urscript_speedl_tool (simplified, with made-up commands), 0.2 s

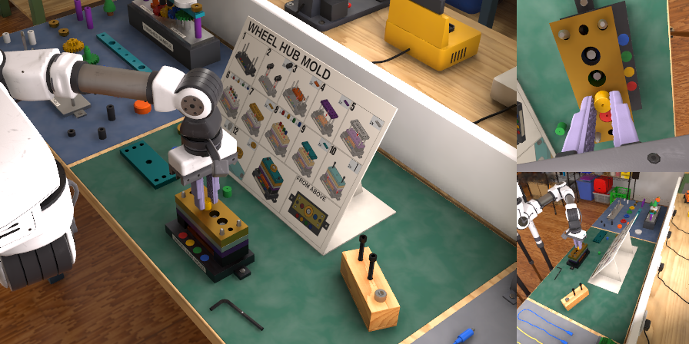R -93 876 981, 0 100 0, -80 0 -60, 17. Base. Camera 1861, 0 64 77, 100 0 0

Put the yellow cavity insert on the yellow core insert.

speedl(in_tool([0.000, -0.001, 0.013, 0.00, 0.00, 0.00]), a=5)
rq_move(255)
set_base([0.000, 0.000, 0.00])
